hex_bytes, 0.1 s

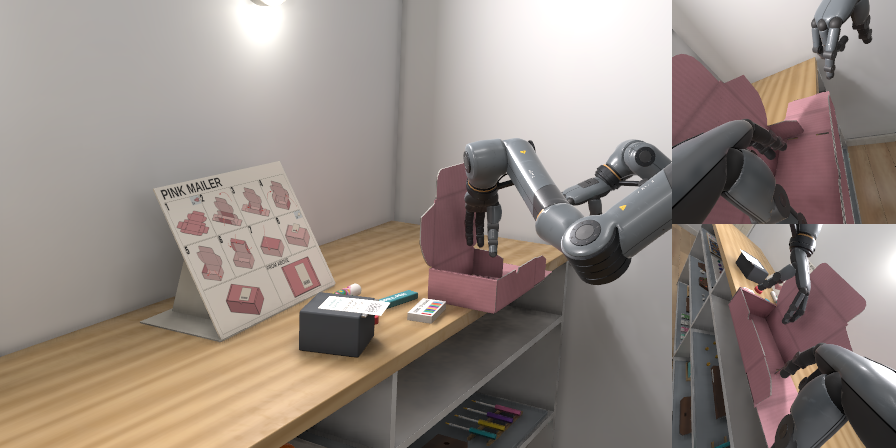R 547 444 1920, -15 98 8, -97 -14 -18, 76, tips 19 -31 113, 28 96 125, 6 27 89, -13 49 116. L 333 439 1772, 9 99 -5, -4 -5 -100, 96, tips 17 10 123, 29 -103 125, 6 -103 125, -18 -103 121. Base. Camera 1406, 0 22 98, 100 -2 0

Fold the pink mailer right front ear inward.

85A7F68A580080080034C8008008008008008008007FD7E28008008007F27F48A68008008001098017EC80B8008008008007D2800800800800800800800
